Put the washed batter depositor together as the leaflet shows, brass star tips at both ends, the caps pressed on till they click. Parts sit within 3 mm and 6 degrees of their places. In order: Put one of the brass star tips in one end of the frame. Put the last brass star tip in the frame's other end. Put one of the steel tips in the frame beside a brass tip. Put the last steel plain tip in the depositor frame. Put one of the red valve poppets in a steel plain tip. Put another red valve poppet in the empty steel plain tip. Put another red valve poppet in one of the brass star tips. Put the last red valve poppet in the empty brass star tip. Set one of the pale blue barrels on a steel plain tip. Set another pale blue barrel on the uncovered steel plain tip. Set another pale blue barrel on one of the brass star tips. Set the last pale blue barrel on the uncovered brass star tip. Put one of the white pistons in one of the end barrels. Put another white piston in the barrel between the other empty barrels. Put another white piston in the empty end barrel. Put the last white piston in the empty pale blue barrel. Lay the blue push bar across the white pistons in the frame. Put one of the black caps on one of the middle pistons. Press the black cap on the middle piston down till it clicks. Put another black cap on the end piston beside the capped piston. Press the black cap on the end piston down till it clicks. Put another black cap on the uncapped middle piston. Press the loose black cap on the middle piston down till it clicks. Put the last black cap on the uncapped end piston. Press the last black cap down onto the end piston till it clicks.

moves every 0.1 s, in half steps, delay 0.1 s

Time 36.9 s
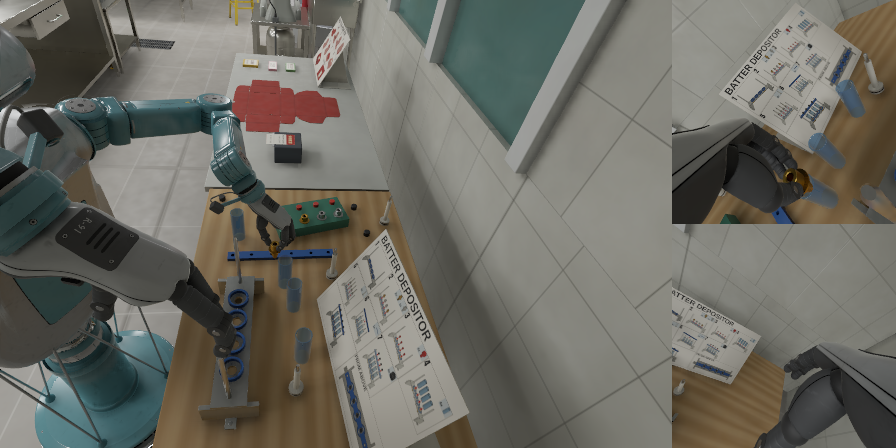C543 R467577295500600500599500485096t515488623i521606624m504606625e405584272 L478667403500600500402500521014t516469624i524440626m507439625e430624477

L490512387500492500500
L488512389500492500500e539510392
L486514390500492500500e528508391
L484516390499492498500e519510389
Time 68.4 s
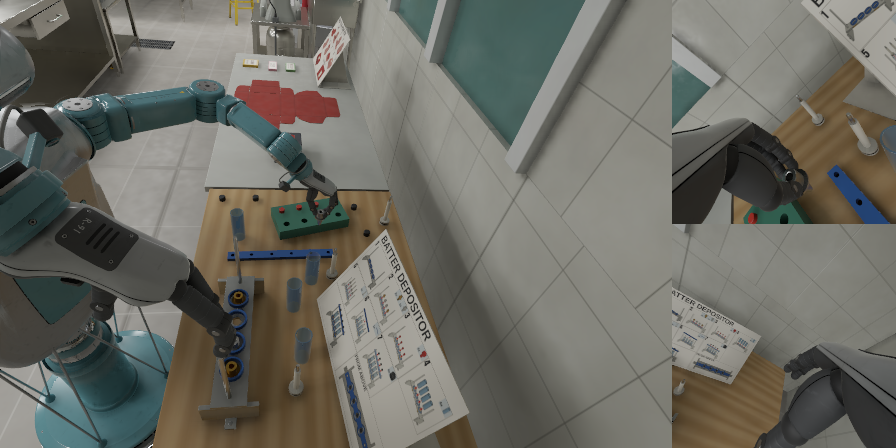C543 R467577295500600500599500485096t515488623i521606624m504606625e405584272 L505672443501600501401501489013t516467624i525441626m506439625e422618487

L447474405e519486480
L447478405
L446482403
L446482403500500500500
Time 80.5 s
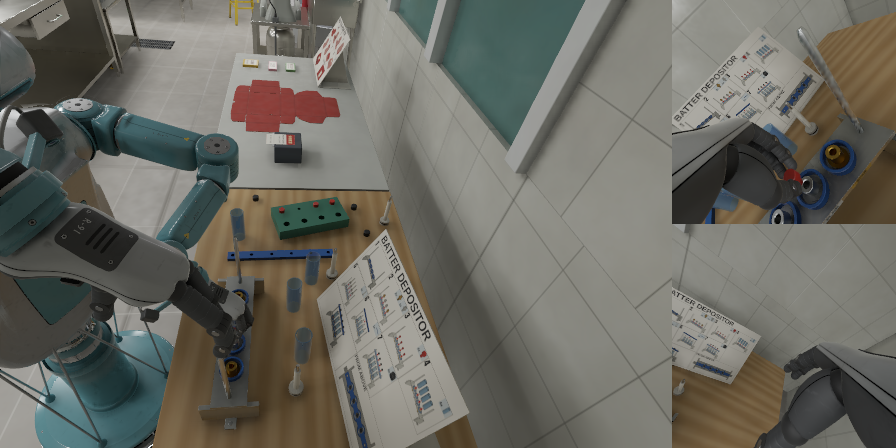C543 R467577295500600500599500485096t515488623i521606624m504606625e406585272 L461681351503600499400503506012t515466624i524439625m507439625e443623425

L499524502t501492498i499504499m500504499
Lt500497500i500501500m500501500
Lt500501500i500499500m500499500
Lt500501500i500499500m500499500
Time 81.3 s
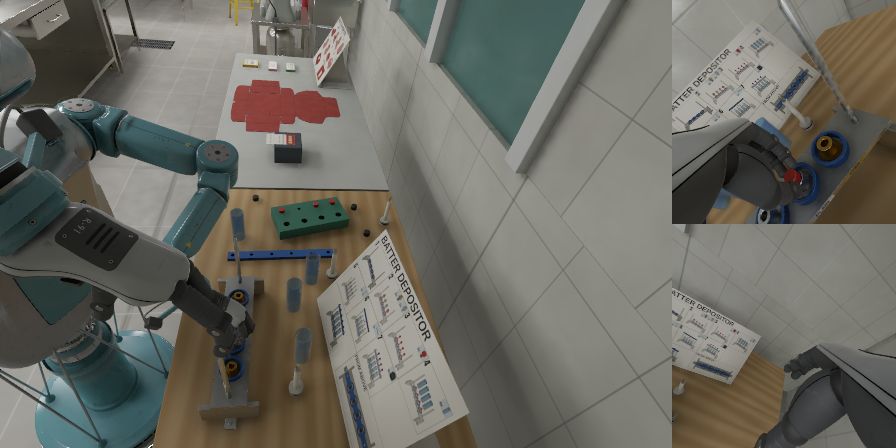C543 R467577295500600500599500485096t515488623i521606624m504606625e405585272 L461686351503600499400503506017t515468625i524437626m507437626e443626425

Li500497500m500497500
hold
hold
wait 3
L502476501
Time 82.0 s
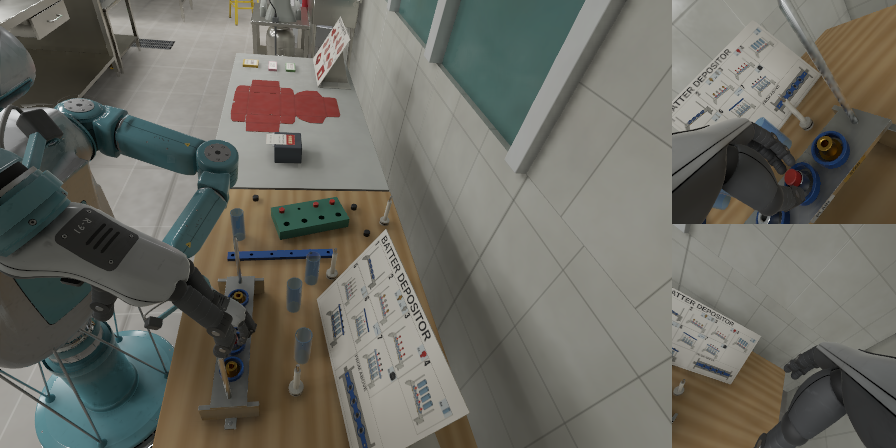C543 R467577295500600500599500485096t515488623i521606624m504606625e405585272 L461686351503600499400503506027t515473625i524432626m507432626e443626425

L505452509t500502500i500499500m500499500
L511444534e508462535
L521450561
L531458583
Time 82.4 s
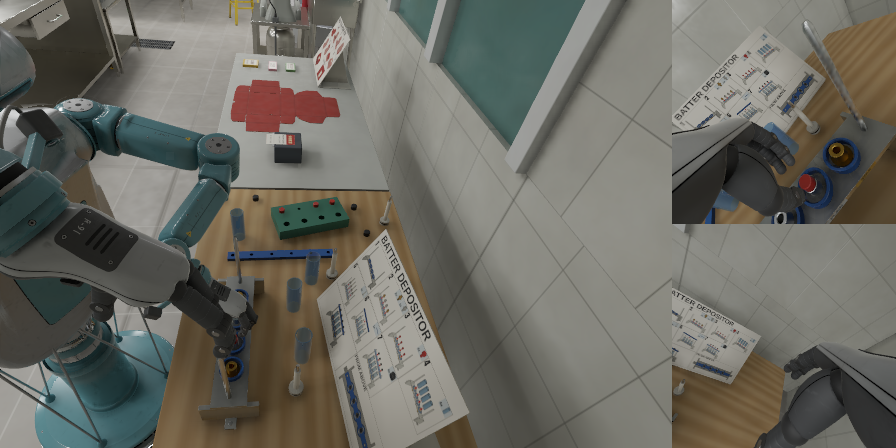C543 R467577294500600500599500485096t515488623i521606624m504606625e405585272 L462679354503600499400504506028t515475625i524432626m507431626e444622429

L536468594500502500500
L536474600500504500500e486478608
L537480604501504502500e478478608
L537486606501504502500e469484606
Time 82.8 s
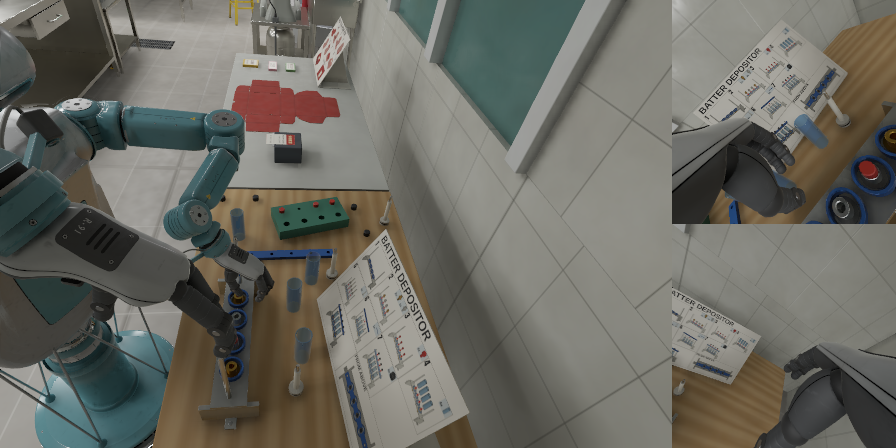C543 R467577295500600500599500485096t515488623i521606624m504606625e405585272 L469671373504600499400504508029t515475625i524431626m507431626e443617449

L537494606501506502500e462490602
L537498606500506500500e455494593
L536502606500506500500e448498591
L533508605501508502500e446500581
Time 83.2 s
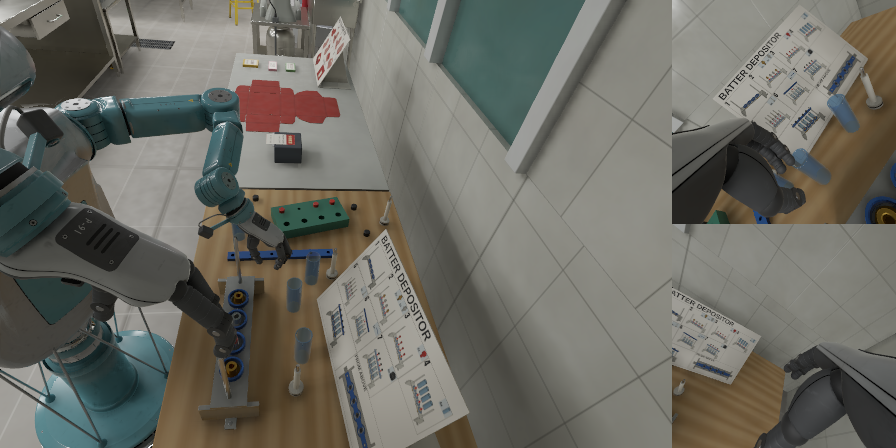C543 R467577295500600500599500485096t515488623i521606624m504606625e405585272 L477669395503600499401503512029t515475625i524431626m507431626e435614471

L531512606501508502500e444502574
L532516607500508500500e445502563
L532518607500510500500
L531520606502510501500
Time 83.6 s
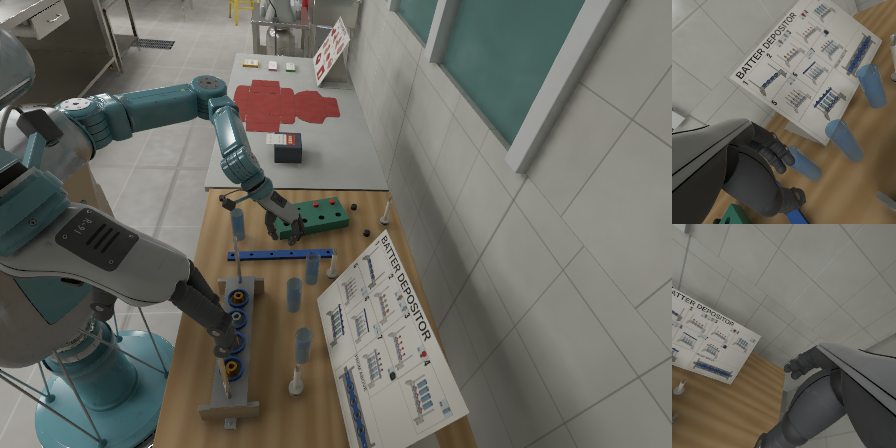C543 R467577295500600500599500485096t515488623i521606624m504606625e405585272 L483672417502600499402502517029t515475625i524431626m507431626e423614487

L529524606502510501500
L529526604500512500500
L529528604500512500500
L529530604501512502500
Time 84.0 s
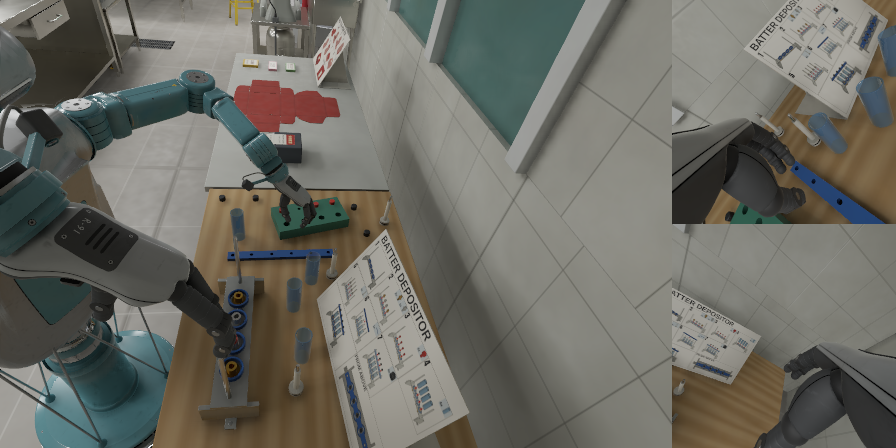C543 R467577295500600500599500485096t515488623i521606624m504606625e405585272 L489677439501600499403501525029t515475625i524431626m507431626e413616495

L529528604501512502500
L529528604502510499500e493502504
L531526604502510499500
L530526602502510499500
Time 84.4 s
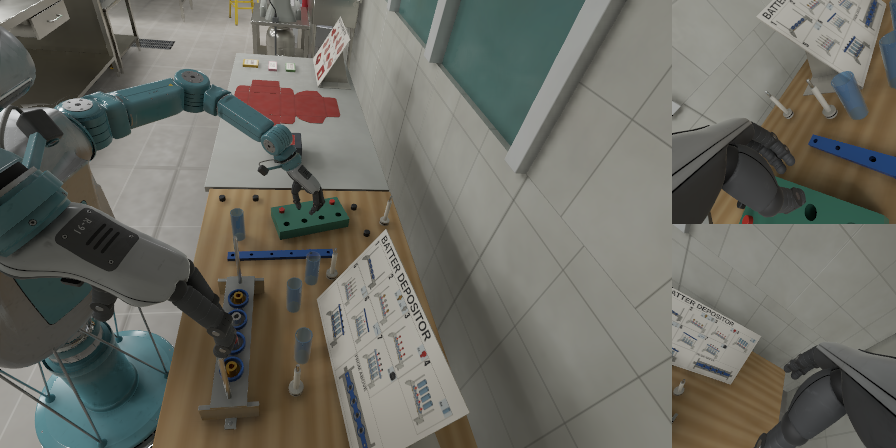C543 R467577295500600500599500485096t515488623i521606624m504606625e405584272 L495683461500600499406500533029t515475625i524431626m507431626e409617498

L529524598502510499500
L524518580
L518512559500504500500
L509506533
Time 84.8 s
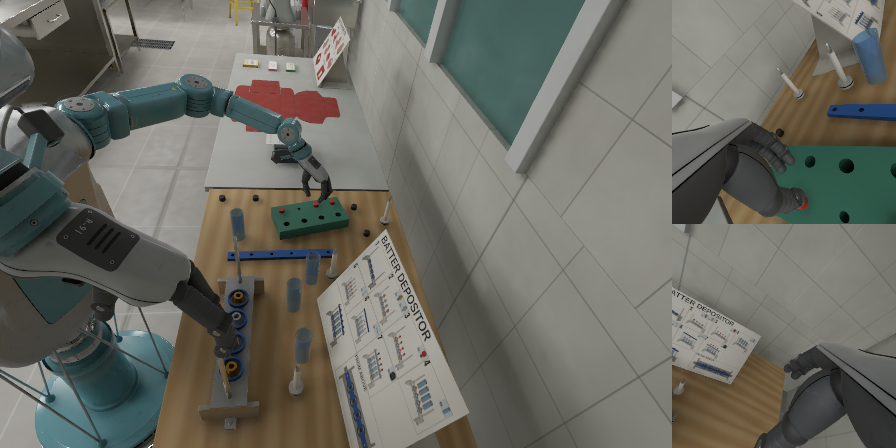C543 R467577295500600500599500485096t515488623i521606624m504606625e405584272 L501687481500600500408500539029t515475625i524431626m507431626e411620496

hold
hold
hold
L502528501502500499500
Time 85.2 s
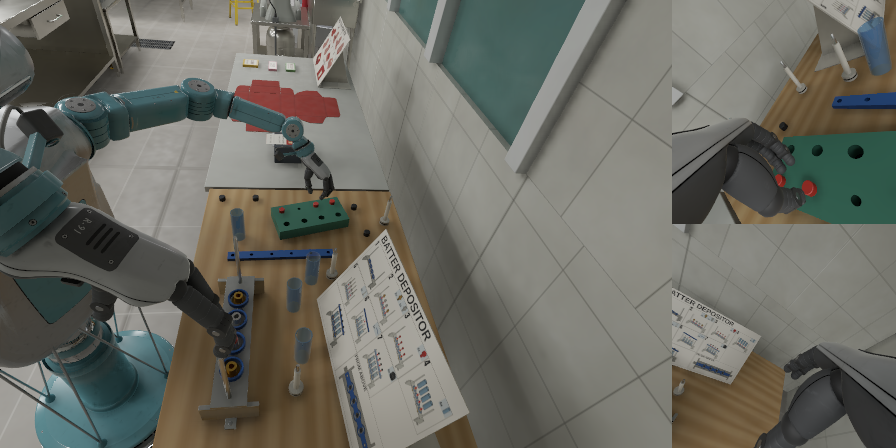C543 R467577295500600500599500485096t515488623i521606624m504606625e405584272 L502688485500600499408500540029t515475625i524431626m507431626e413621495

L502554501
L500552500
L500532500t501495500i500504500m500503500
L500520500t501493500i500506500m500506500
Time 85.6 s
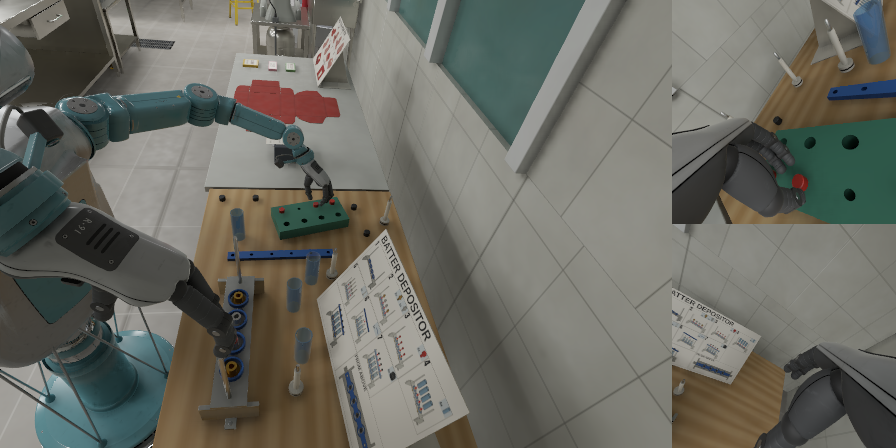C543 R467577295500600500599500485096t515488623i521606624m504606625e405584272 L503696486500600500408500540029t515475625i524431626m507431626e414625493

L500514500
L500508500t500494500i500506500m500506500
Lt500495500i500506500m500506500
Lt500495500i500506500m500506500
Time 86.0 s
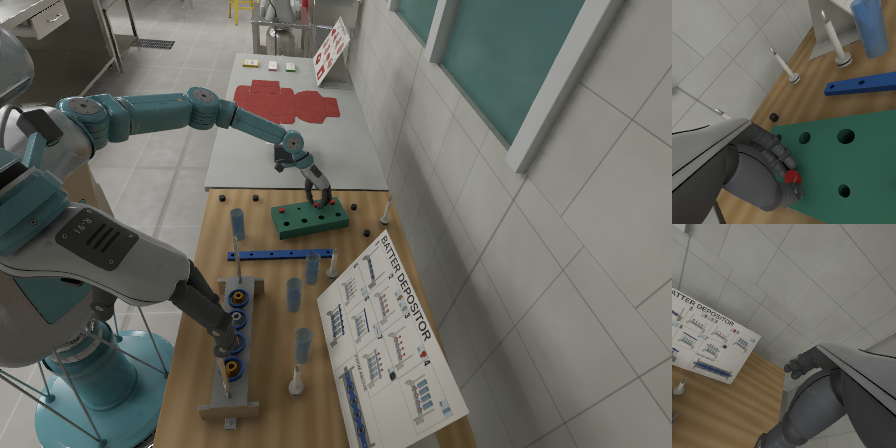C543 R467577295500600500599500485096t515488623i521606624m504606625e405584272 L503699486500600500408500540016t516468625i524437626m507437626e415627492

Lt500498499i499502499m500501499
Lt500493497i499503498m499502498
Lt501489496i499504498m499503497
Lt501487496i499505498m499505498
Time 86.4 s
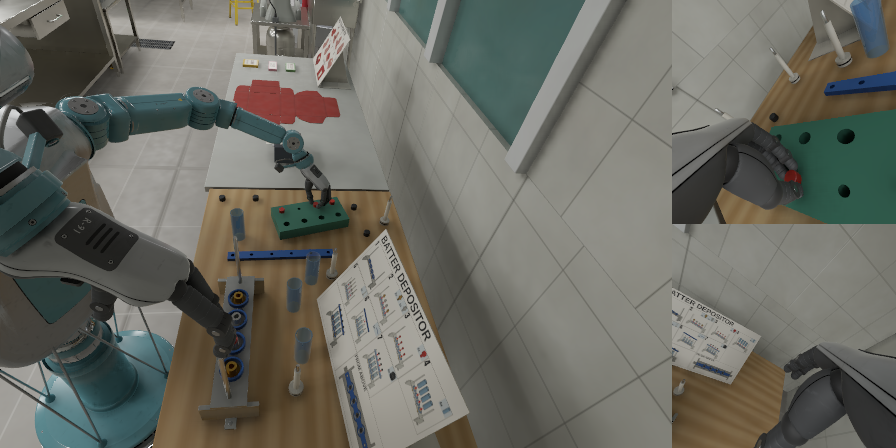C543 R467577295500600500599500485096t515488623i521606624m504606625e405584272 L503699486500600500408500540013t515468625i524440625m507439625e415627492

Lt501489497
L502498499
L502496499m500505498
L500490500
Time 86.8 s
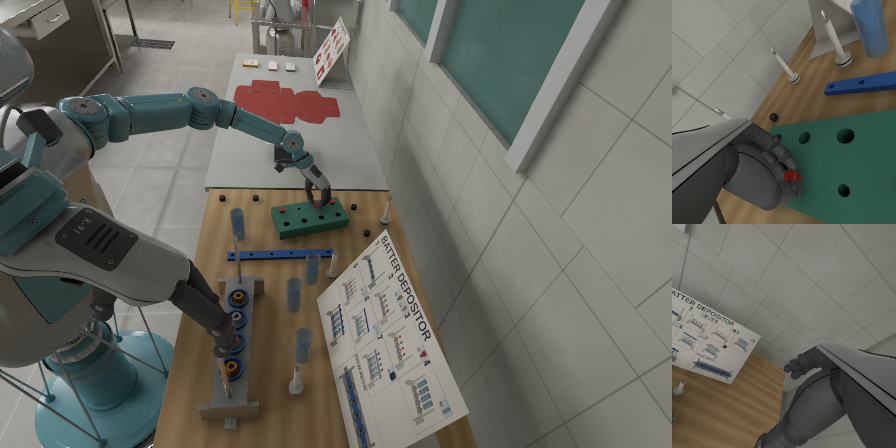C543 R467577295500600500599500485096t515488623i521606624m504606625e405584272 L503699486500600500408500540011t515466624i524440625m506440625e415627492

L500484500
L500480500e498484507
L500480500e500482506
L500474500
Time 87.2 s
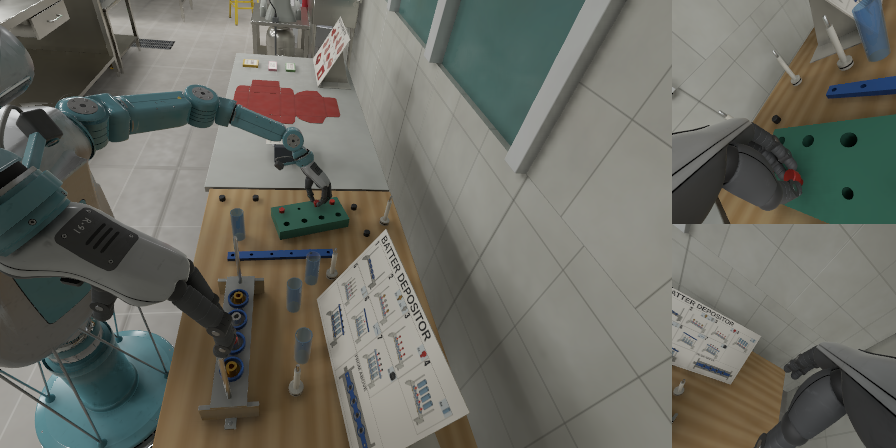C543 R467577295500600500599500485096t515488623i521606624m504606625e405584272 L503696486500600500408500540011t515466624i524440625m506440625e414625493

L500470500
L500478500
hold
hold
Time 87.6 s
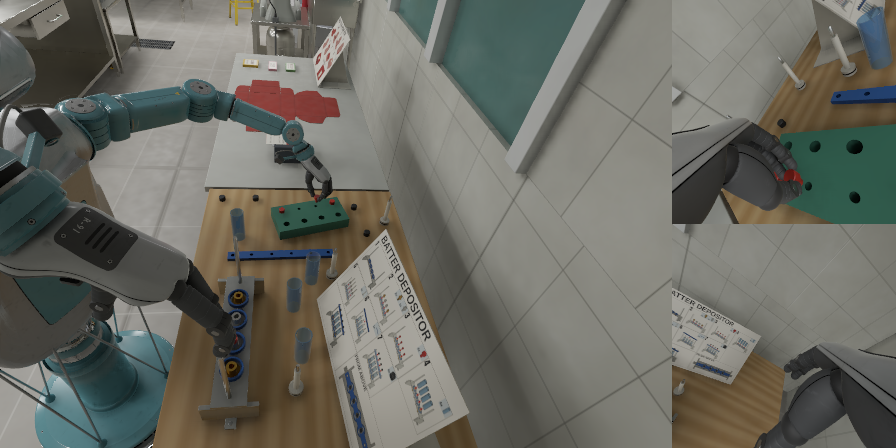C543 R467577295500600500599500485096t515488623i521606624m504606625e405584272 L503691486500600500408500539011t515466624i524440625m506440625e414622494

hold
hold
L497492480500496500500
L494482456499492498500
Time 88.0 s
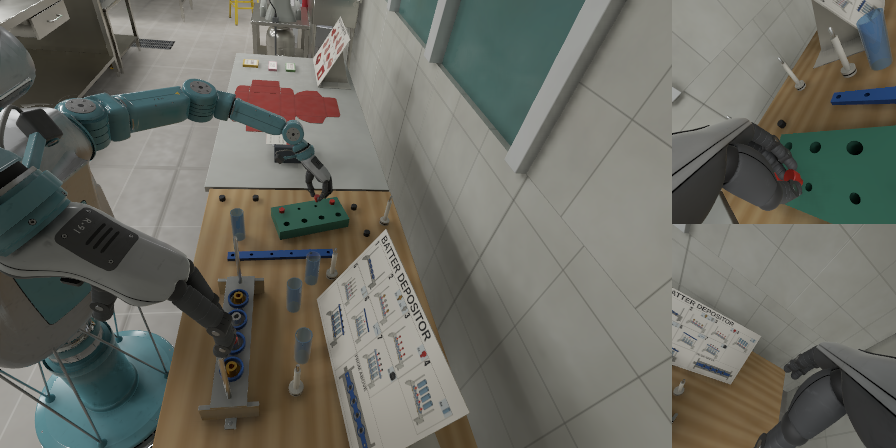C543 R467577295500600500599500485096t515488623i521606624m504606625e405585272 L503691485500600500408500539011t515466624i524440625m506440625e414622494

L493472431499488498500
L491468413500488500500
L489466401498488501500
L488466397498488499500
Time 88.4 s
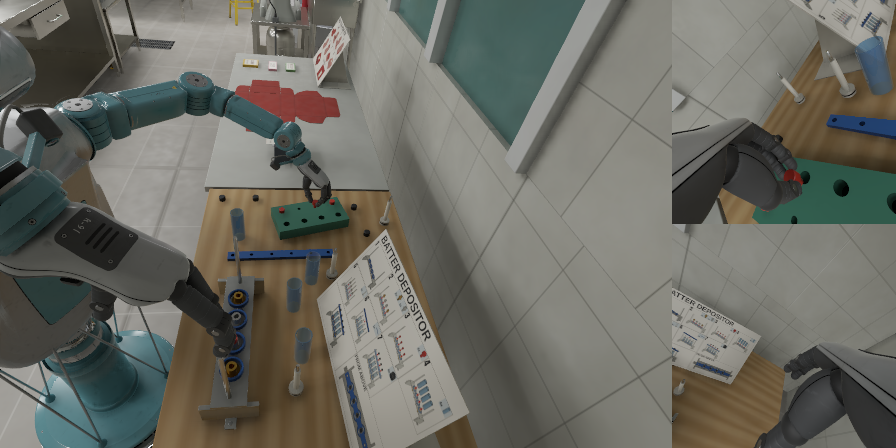C543 R467577295500600500599500485096t515488623i521606624m504606625e405585272 L501685470501600500405500532011t515466624i524440625m506440625e412618496

L488468395498488499500
L488468395498488501500e522484483
L486470396500488500500e529484477
L480472398500490500500e530488475
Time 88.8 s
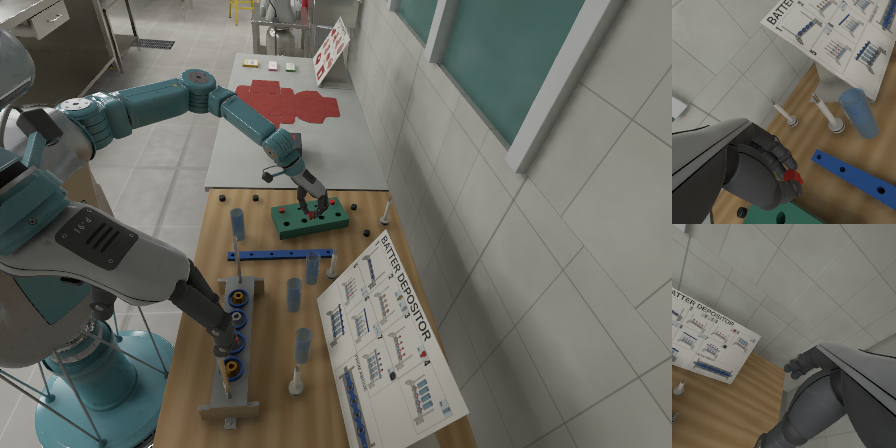C543 R467577295500600500599500485096t515488623i521606624m504606625e405584272 L499678448501600499403501524011t515466624i524440625m506440625e414615494

L474474397498492501500e532492473
L470474398498492501500e533492470
L466478397499492498500e537492463
L462480399499492498500
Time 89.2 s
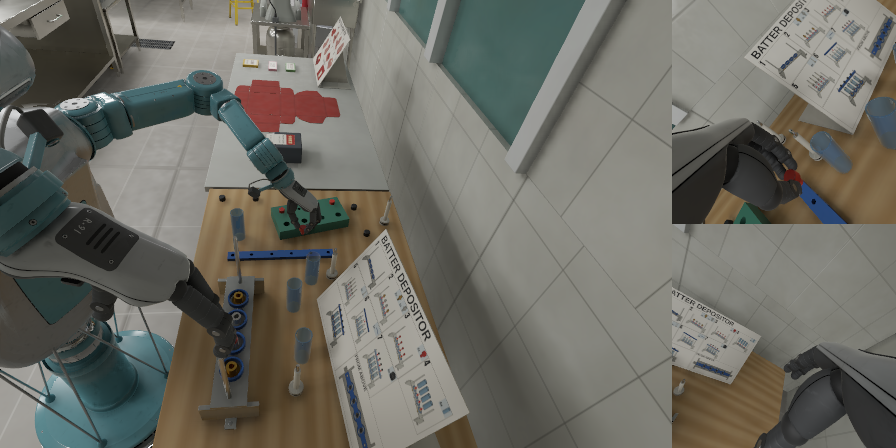C543 R467577295500600500599500485096t515488623i521606624m504606625e405585272 L493673427502600499402502518011t515466624i524440625m506440625e421613488

L456482400500494500500
L453484403501494502500
L451486404500494500500e543492438
L447488405500494500500e542490434
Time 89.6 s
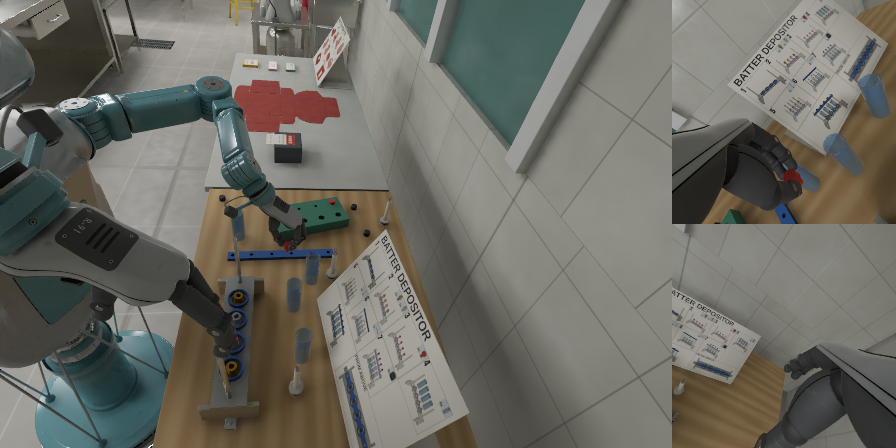C543 R467577295500600500599500485096t515488623i521606624m504606625e405584272 L484669406502600499401502513011t515466624i524440625m506440625e430612479

L443492408500496500500e539492431
L442494408500496500500e537496423
L442500408500496500500e535500416
L442508408500496500500e531506410
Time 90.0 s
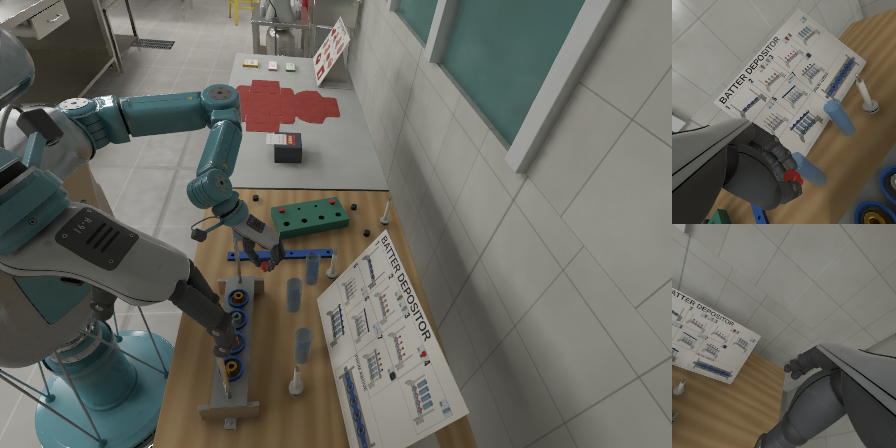C543 R467577295500600500599500485096t515488623i521606624m504606625e405584272 L472667386503600499400503509011t515466624i524440625m506440625e438610464

L445522413500496500500e526516406
L452536422e518524414
L464552444500498500500e510534431
L478562467e502538456
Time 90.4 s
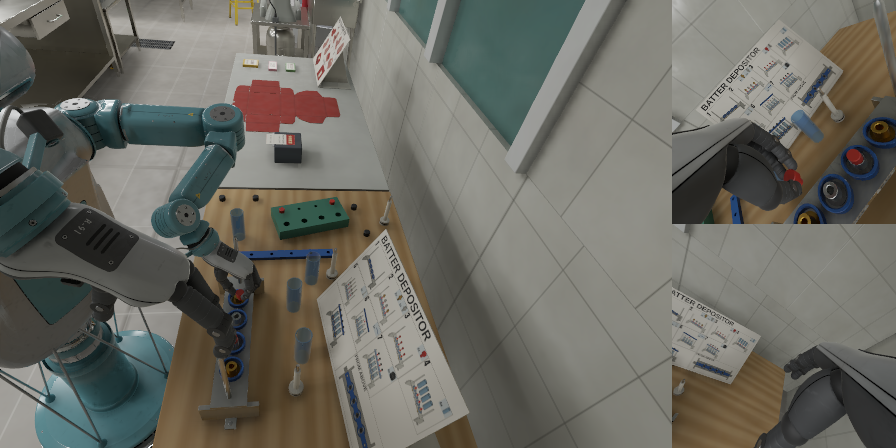C543 R467577294500600500599500485096t515488623i521606624m504606625e405584272 L461673369503600500400503507011t515466624i524440625m506440625e444613445

L489560484e500536479
L496548495e498528492
L500534500e499518496
L501522502t500492498i499504499m500504499
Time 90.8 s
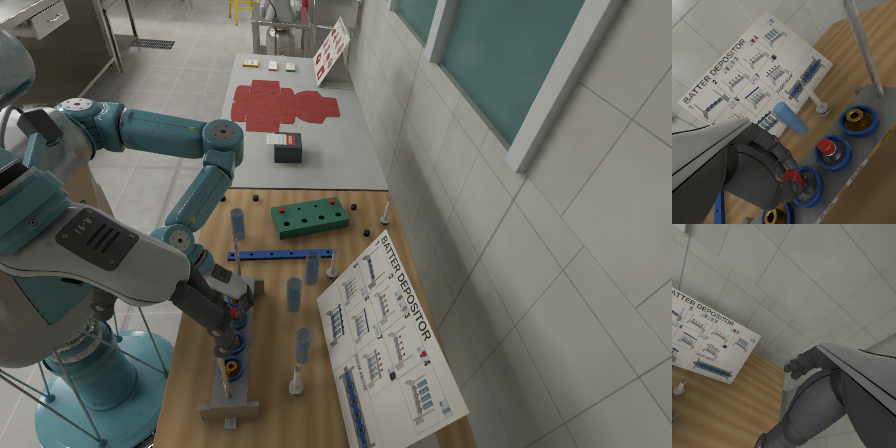C543 R467577295500600500599500485096t515488623i521606624m504606625e405585272 L459684366503600500400503506011t515466624i524440625m506440625e444620439

Lt500497500i500501500m500501500
Lt500501500i500499500m500499500
L500500500t500501500i500499500m500499500
Lt500502500i500498500m500498500
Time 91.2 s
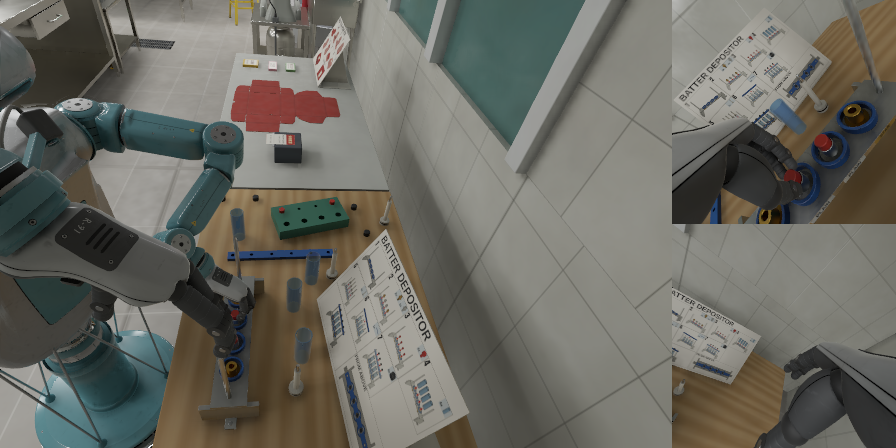C543 R467577295500600500599500485096t515488623i521606624m504606625e405584272 L459686366503600499400503506014t515468625i524439625m506439626e444622439

Lt500502500i500497500m500497500
Lt500506500i500494500m500494500
hold
hold
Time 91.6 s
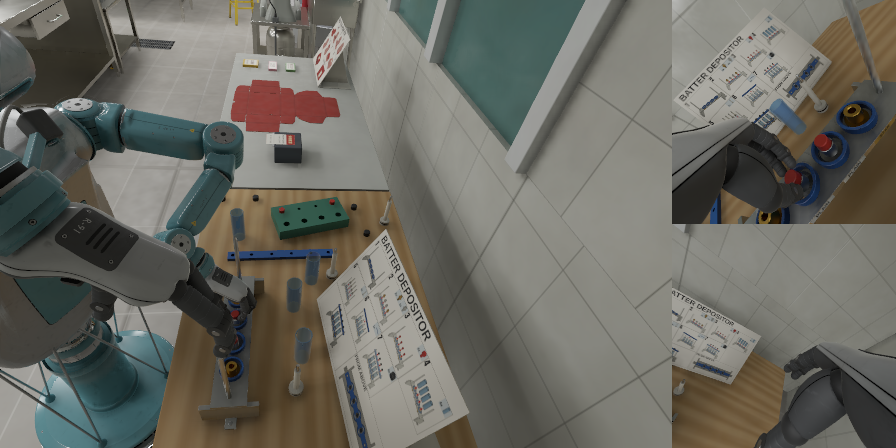C543 R467577295500600500599500485096t515488623i521606624m504606625e405584272 L459686366503600499400503506022t515471625i524435625m506434626e444622438

hold
hold
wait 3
L502474501
L506448507t500502500i500499500m500499500
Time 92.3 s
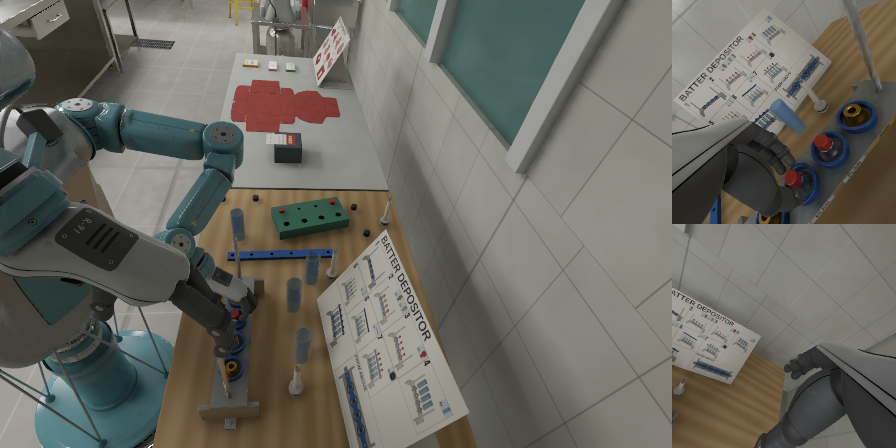C543 R467577295500600500599500485096t515488623i521606624m504606625e405585272 L459686366503600499400503506027t515474625i524432625m506432626e444622438

L515434525
L527436544501500502500
L541444567e488460576
L551458581e480466586
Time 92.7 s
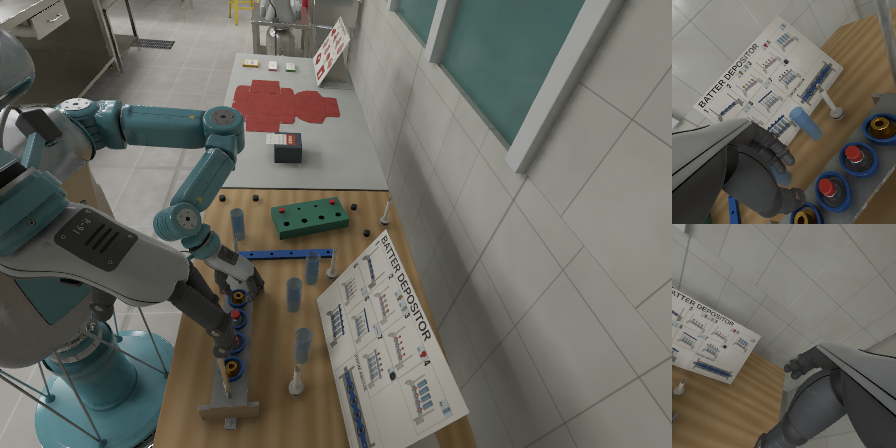C543 R467577295500600500599500485096t515488623i521606624m504606625e405585272 L463673373503600499400503506029t515476625i524431625m506431626e443615445

L556472590e473478590
L555482595501500502500e468488588
L548490599e462494587
L539500603e456500583
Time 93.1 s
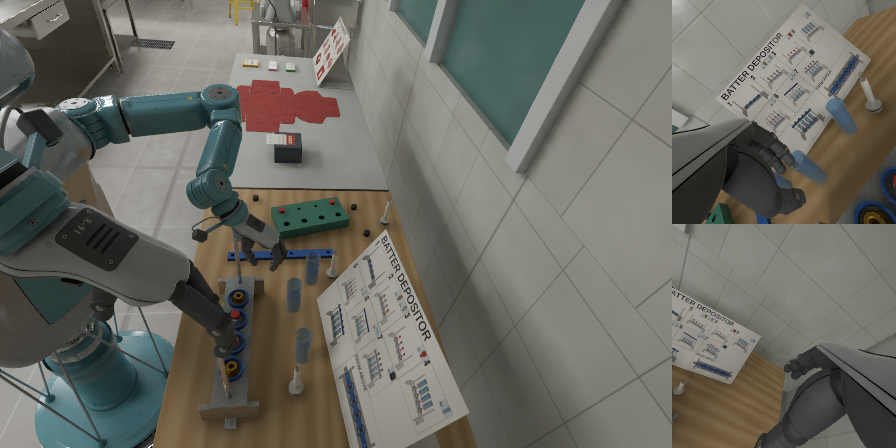C543 R467577295500600500599500485096t515488623i521606624m504606625e405585272 L475667392502600499400502506029t515476625i524431626m506431626e438610464

L529506606
L522514608
L511522609501500502500
L505528609
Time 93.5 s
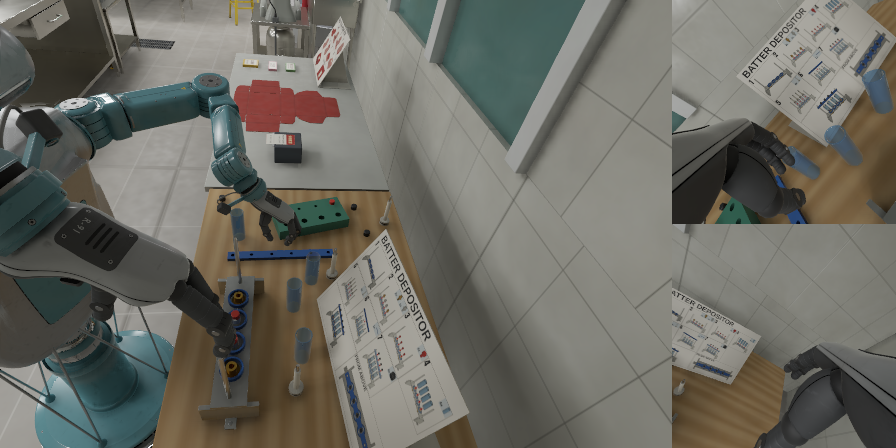C543 R467577295500600500599500485096t515488623i521606624m504606625e405584272 L480669414502600500400502506029t515476625i524431626m506431626e428611481

L496532607
L489534605e431506556
L487538603
L487538603
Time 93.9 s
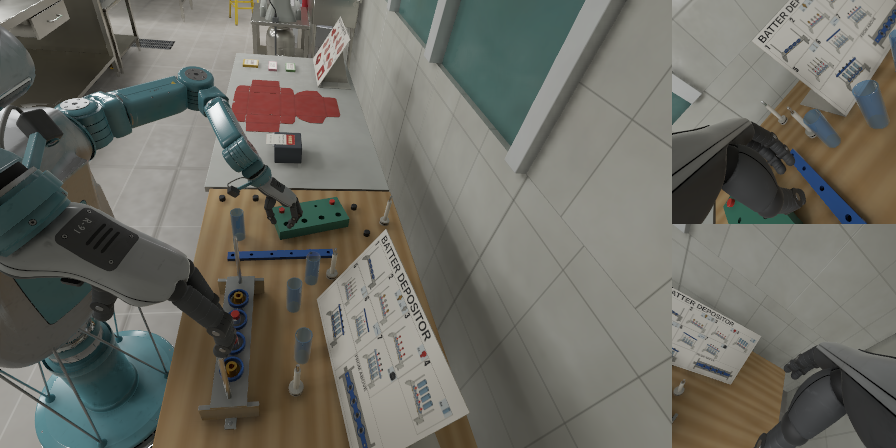C543 R467577295500600501599500485096t515488623i521606624m504606625e405585272 L479676436501600500400501506029t515476625i524431626m506431626e413614495

L485538604501498502500
L485536604
L487534603
L488530601
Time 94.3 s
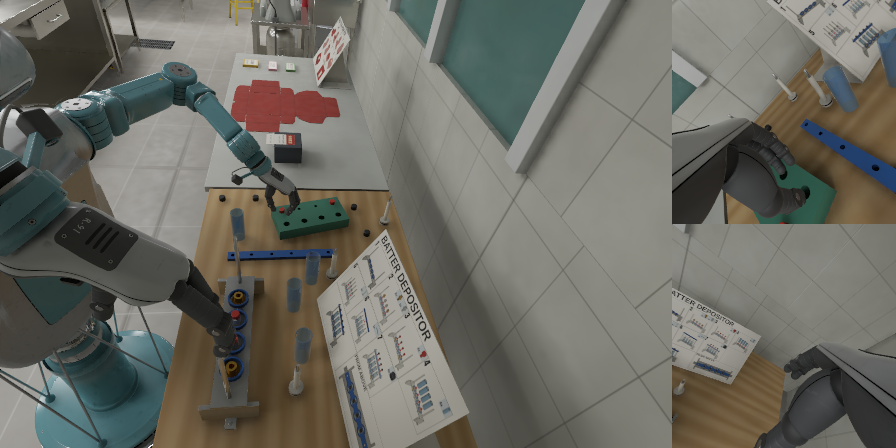C543 R467577295500600500599500485096t515488623i521606624m504606625e405585272 L476684458500600500400500506029t515476625i524431626m506431626e398615503

L492524585
L497514563
L499506534
L501502512
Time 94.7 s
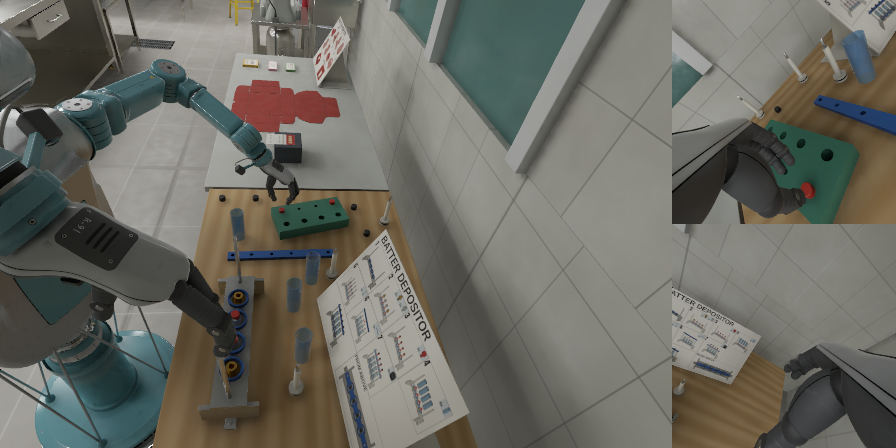C543 R467577295500600500599500485096t515488623i521606624m504606625e405585272 L474688474500600500400500506029t515476625i524431626m506431626e389616507

hold
hold
hold
L499528498
L501554496
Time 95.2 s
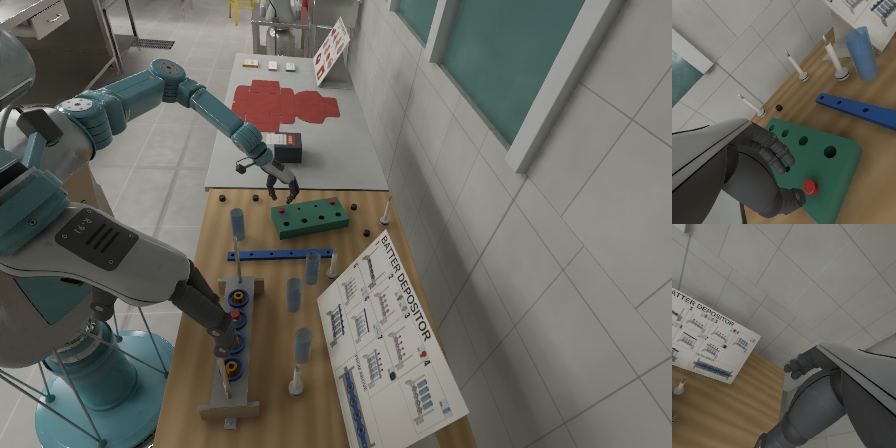C543 R467577295500600500599500485096t515488623i521606624m504606625e405585272 L475688475500600500400500506029t515476625i524431626m506431626e389616507

L499552498
L500532500t501496500i500503500m500504500
L500520500t501494500i500506500m500506500
L500516500t500494500
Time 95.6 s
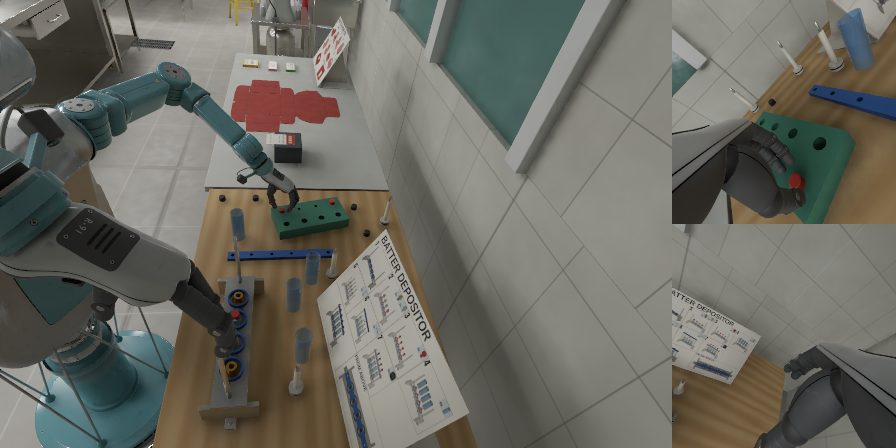C543 R467577295500600500599500485096t515488623i521606624m504606625e405585272 L475697474500600500400500506029t515475625i524432626m506432626e392617506

Lt500495500i500506500m500506500
Lt500495500i499506500m500506500
L500500500t500495500i500506500m500506500
Lt500499500i500506500m500501500
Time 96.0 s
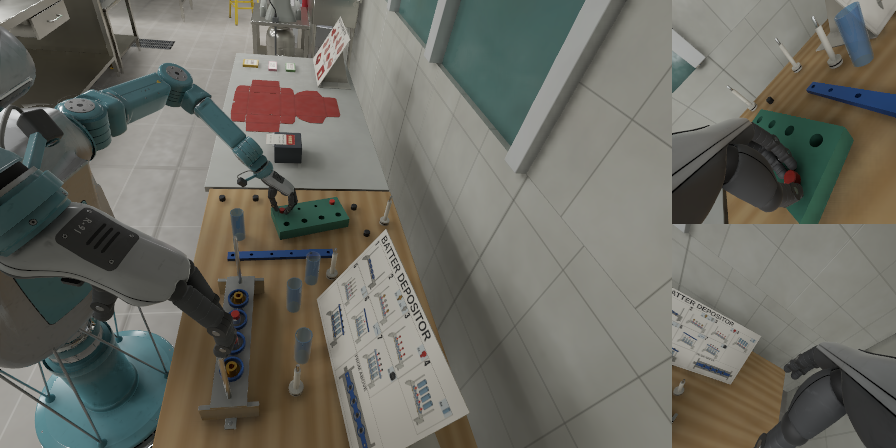C543 R467577295500600500599500485096t515488623i521606624m504606625e405585272 L475699474500600500400500506015t515469625i524439626m506439626e393618505

Lt500496499i500502499m500502499
Lt501492497i499503498m500504497
Lt501488496m500505497
Lt501491497m500504498
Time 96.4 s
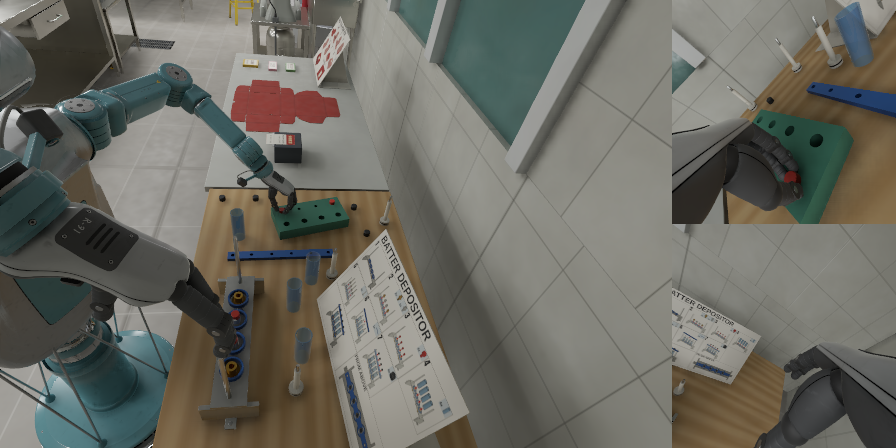C543 R467577295500600500599500485096t515488623i521606624m504606625e405585272 L475699474500600500400500506013t515468625i524441626m506440626e393618505

L500498500
L500496500i499504499
L500490500
L500484500
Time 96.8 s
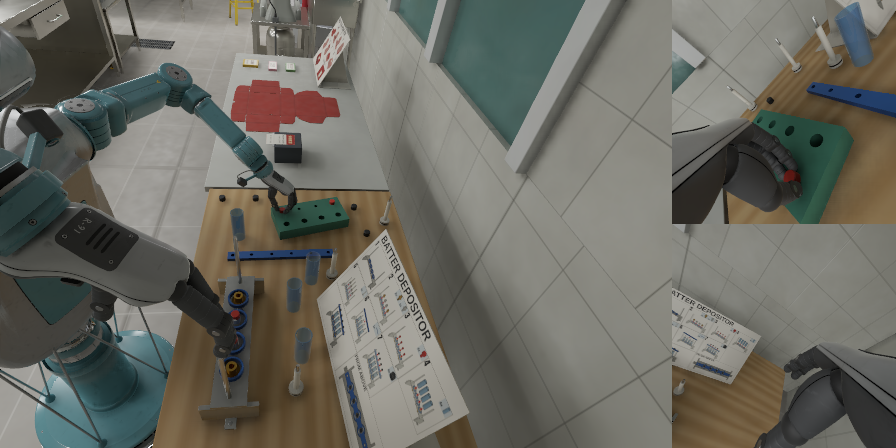C543 R467577295500600500599500485096t515488623i521606624m504606625e405585272 L475699474500600500400500506012t515467624i524441625m506440625e393618506

L500480500i499505499m500505498
L500478500
L500474500t501491498
L500470500
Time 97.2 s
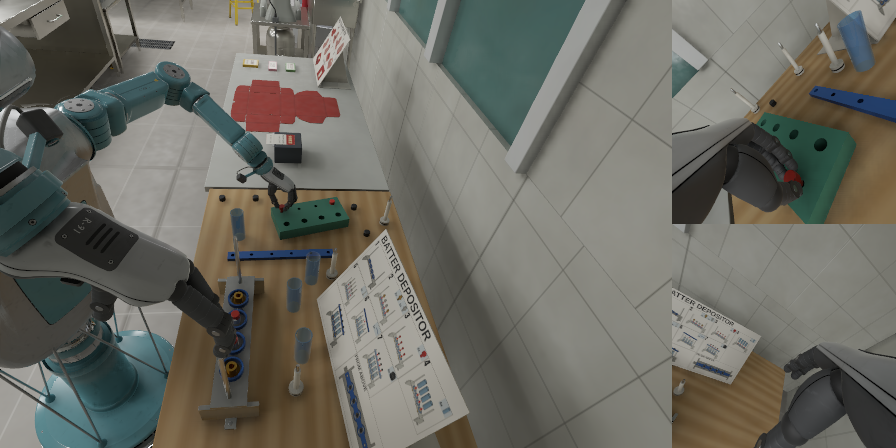C543 R467577295500600500599500485096t515488623i521606624m504606625e405585272 L475695474500600500400500505012t515467624i524441626m507440625e391617506

L500480500
L500492500
hold
hold
